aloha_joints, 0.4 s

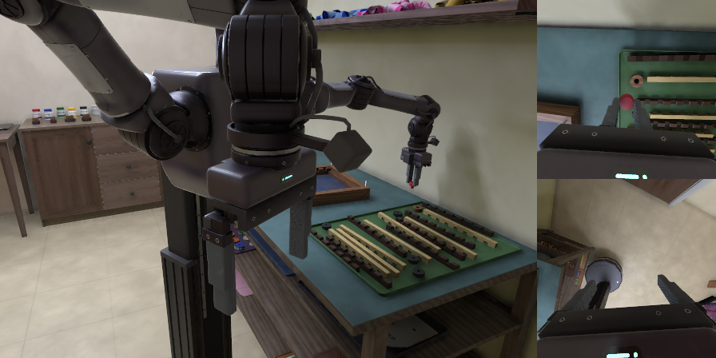R joints -12 137 19 105 -76 44 125, 434 -359 389, 0 0 -100, 0 -100 0, 110. L joints 87 88 -110 38 -75 17 101, 245 772 119, 0 0 -100, 86 -52 0, 24. Torso joints 827. Base. Camera 643 -622 608, -58 74 -34, 79 62 0
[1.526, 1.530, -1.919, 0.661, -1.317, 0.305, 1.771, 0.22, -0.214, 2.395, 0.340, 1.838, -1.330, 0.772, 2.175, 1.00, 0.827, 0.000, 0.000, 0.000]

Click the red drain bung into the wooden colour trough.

[1.476, 1.853, -1.798, 0.969, -1.322, 0.199, 1.738, 0.00, -0.221, 2.398, 0.341, 1.831, -1.328, 0.774, 2.173, 1.00, 0.826, 0.000, 0.000, 0.000]
